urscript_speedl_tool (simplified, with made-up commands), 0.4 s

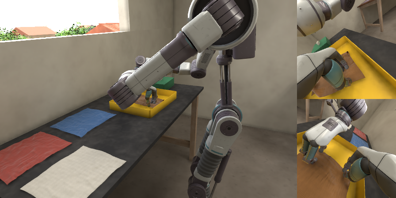R -110 501 1481, 1 100 -1, -53 0 -85, 0, tips 21 52 153, 31 65 154, 6 63 154. L 3 541 1377, 2 100 2, -58 3 -81, 33, tips 21 -32 153, 30 -85 155, 5 -85 154. Base. Camera 565, -1 35 94, 100 3 0

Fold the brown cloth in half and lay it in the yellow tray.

right: speedl(in_tool([0.000, 0.000, 0.000, 0.00, 0.00, 0.00]), a=5)
right: rq_move(255)
right: set_thumb([0.000, 0.000, 0.000])
right: set_index([0.000, 0.000, 0.000])
right: set_middle([0.000, 0.000, 0.000])
left: speedl(in_tool([0.000, 0.000, -0.013, 0.00, 0.00, 0.00]), a=5)
left: rq_move(183)
left: set_thumb([0.000, 0.000, 0.000])
left: set_index([0.000, 0.000, 0.000])
left: set_middle([0.000, 0.000, 0.000])
set_base([0.000, 0.000, 0.000])
